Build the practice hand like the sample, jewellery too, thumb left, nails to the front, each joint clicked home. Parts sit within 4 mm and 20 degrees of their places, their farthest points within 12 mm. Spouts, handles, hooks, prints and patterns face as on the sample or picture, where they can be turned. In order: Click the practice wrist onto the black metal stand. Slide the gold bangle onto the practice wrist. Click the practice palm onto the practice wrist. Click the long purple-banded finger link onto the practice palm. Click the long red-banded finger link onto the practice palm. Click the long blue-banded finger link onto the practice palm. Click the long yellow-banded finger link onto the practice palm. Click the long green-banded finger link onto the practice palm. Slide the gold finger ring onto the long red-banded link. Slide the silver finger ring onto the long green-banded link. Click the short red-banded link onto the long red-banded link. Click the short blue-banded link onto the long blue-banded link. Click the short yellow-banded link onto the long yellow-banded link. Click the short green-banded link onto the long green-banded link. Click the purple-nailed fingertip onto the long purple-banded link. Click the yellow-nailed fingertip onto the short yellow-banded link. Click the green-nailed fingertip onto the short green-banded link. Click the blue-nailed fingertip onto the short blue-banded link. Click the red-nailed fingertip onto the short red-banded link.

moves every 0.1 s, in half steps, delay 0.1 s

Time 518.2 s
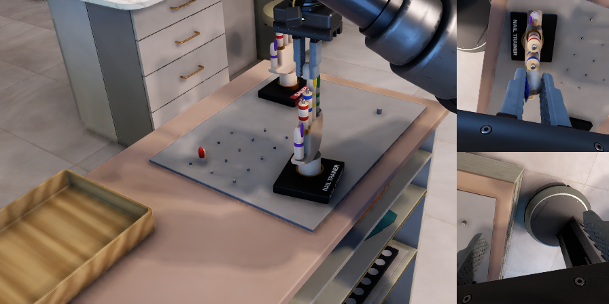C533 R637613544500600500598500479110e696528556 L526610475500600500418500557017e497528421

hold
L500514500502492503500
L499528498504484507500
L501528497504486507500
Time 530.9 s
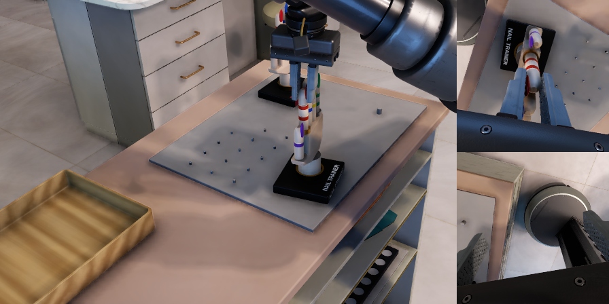C533 R637613544500600500598500479110e696528556 L524619470496600502409496542017e495532418

L502498499
L503498498
hold
hold
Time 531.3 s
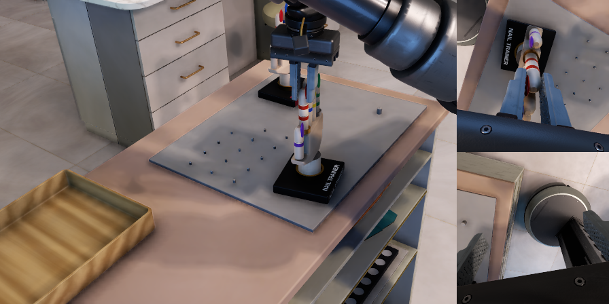C533 R637613544500600500598500479110e696528556 L524619470497600502409496542017e495532418

hold
L502498499500500500510
hold
hold
hold
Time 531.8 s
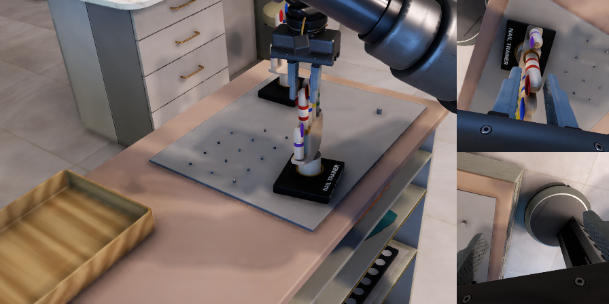C533 R637613544500600500598500479110e696528556 L524619470496600502409496542027e495531418

L500492500498500497500
L502480499497500495500
L502456499497500495500e512478481
L502430499498500497500e522464473
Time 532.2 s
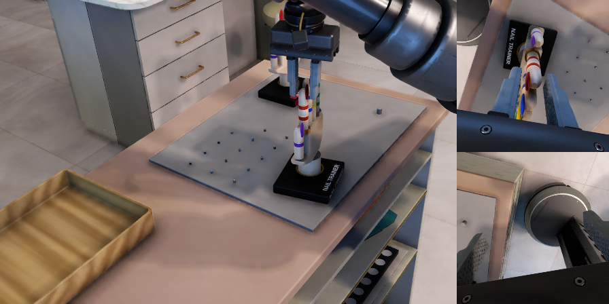C533 R636613544500600500598500479110e696528556 L524616470499600501409499542027e495531417

L512418505e530456480
L530426515e534454499
L554448529500500500533e537456527
L578474542e538458557
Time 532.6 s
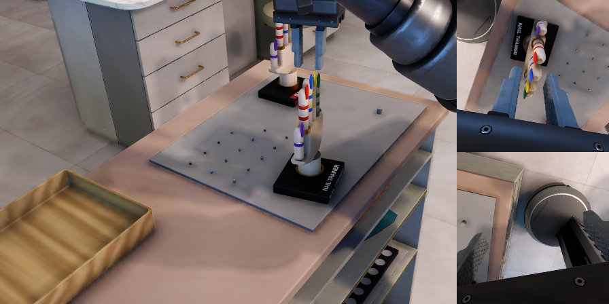C533 R637613544500600500598500479110e696528556 L528602471500600500409500542027e501523414

L597490550e543462577
L603500553e546466587
L601502550e551472586
L596502548e553476583
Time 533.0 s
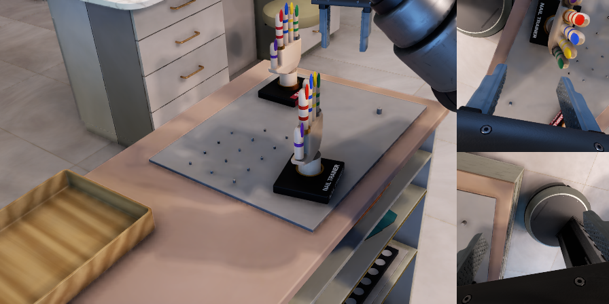C533 R637613544500600500598500479110e696528556 L546600481499600500409500542060e509515428

L580502541
L557500529
L531500517
L513500506
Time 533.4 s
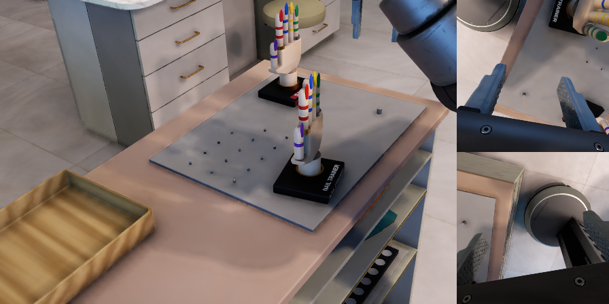C533 R637613544500600500598500479110e696528556 L560600488500600500409500542060e518511441

hold
hold
hold
hold
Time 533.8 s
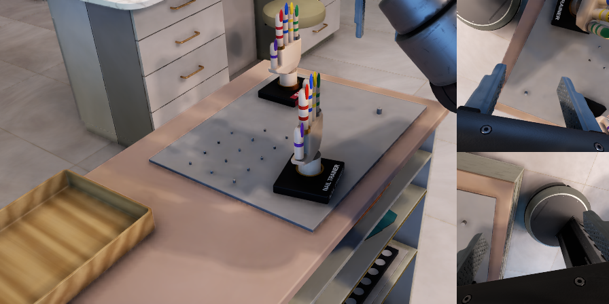C533 R637613544500600500598500479110e696528556 L561600488500600500409500542060e519511443

hold
hold
hold
hold
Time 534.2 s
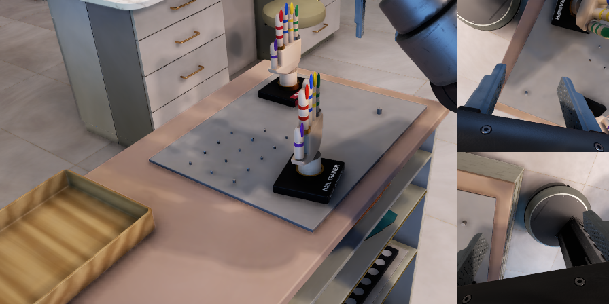C533 R637613544500600500598500479110e696528556 L561600488500600500409500542060e519511443

hold
hold
hold
hold
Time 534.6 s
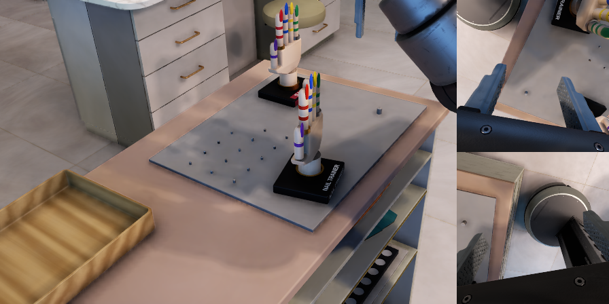C533 R637613544500600500598500479110e696528556 L561600488500600500409500542060e519511443

done
